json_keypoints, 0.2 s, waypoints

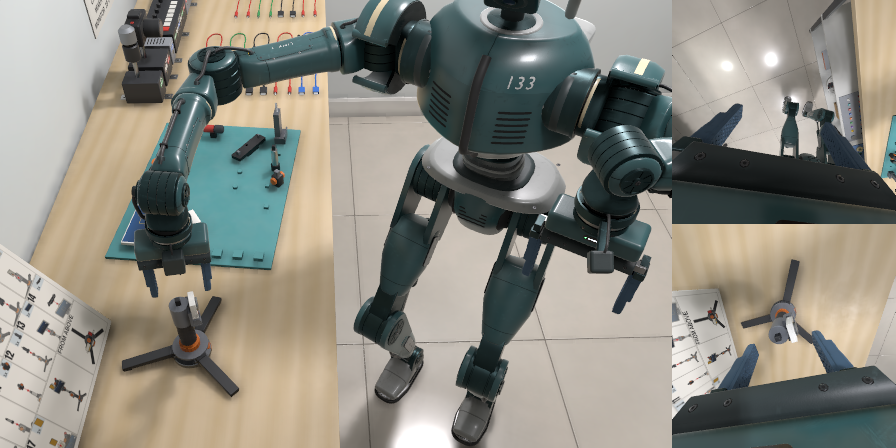R 569 -309 194, 3 -4 -100, -69 72 -5, 76. L 387 253 373, 0 0 -100, 0 -100 0, 110. Base. Camera 1003 269 1025, -59 -37 -71, -53 85 0
{"right": {"points": [565.3, -304.3, 313.9, 602.6, -343.0, 196.4, 536.4, -274.2, 191.7]}, "left": {"points": [386.9, 252.7, 492.5, 387.0, 187.8, 372.5, 386.9, 317.8, 372.6]}, "base": [0.0, 0.0, 0.000]}

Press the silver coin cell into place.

{"right": {"points": [571.4, -309.6, 301.1, 606.8, -342.3, 181.2, 535.3, -278.9, 180.9]}}
